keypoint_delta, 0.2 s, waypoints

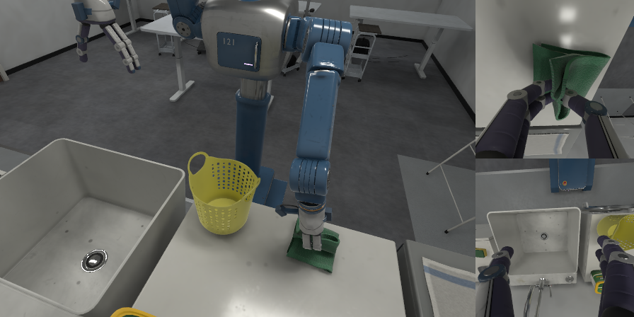R -315 257 651, 0 100 0, 95 0 -31, 126, tips 0 -75 146, 12 74 147, -12 74 147. L 217 590 366, 25 97 -1, 30 -7 95, 0, tips 0 11 147, 12 -5 147, -12 -5 147. Camera 650, 2 66 75, 100 -4 0

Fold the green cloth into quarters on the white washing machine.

R500500500500500500500500500 L498500498501500499501500499t500485493i500510495m500512495
